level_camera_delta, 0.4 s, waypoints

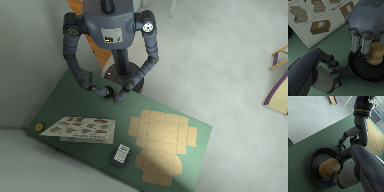R -276 1151 362, 0 100 0, 99 0 -16, 12, tips 15 31 123, 23 61 125, 6 57 123, -10 43 56, -22 42 51. L -179 1172 329, -33 93 17, 46 0 89, 19, tips 14 -27 124, 23 -60 125, 5 -62 126, -10 -42 56, -22 -42 51. Base. Camera 1981, 5 96 28, 100 -5 0

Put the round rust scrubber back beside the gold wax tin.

R523504501500500500504t500499501i500502501m501505502r500498506l501498506 L500500500500500500485t503465486i497518492m500517492r500501500l500500500 B500500500
